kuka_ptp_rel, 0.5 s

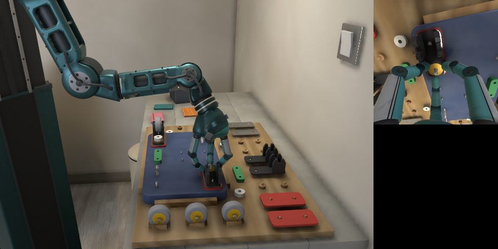R joints -39 12 84 -28 -67 -135, 436 227 875, 0 -2 -100, -100 3 0, 29, tips 0 -23 152, 20 11 153, -20 11 152. Torso joints 808. Base. Camera 826 -433 1323, -53 75 -40, 82 57 -1

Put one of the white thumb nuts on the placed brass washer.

PTP_REL {A1 -0.01, A2 -0.03, A3 1.31, A4 0.24, A5 -1.13, A6 -0.63}
GRIP(34.3)
